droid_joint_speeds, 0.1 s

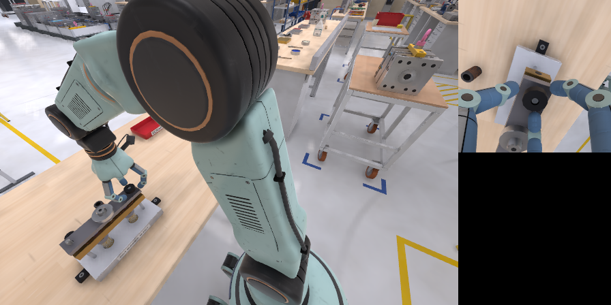R joints 3 4 107 1 59 -168, 408 -21 1019, 0 0 -100, -96 27 0, 45, tips 0 -30 146, 26 15 146, -27 15 147. Torso joints 216. Base. Head -66 45. Camera 9 135 1467, 29 -65 -70, -92 -40 0

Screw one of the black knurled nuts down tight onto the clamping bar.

[0.00, 0.01, -0.01, 0.00, 0.00, 0.04, 0.74, 0.000, 0.047, 0.004, -0.050, -0.033, 0.004, 0.046, -0.027, 0.006, 0.000, 0.000, 0.000, 0.00, 0.00, 0.00]
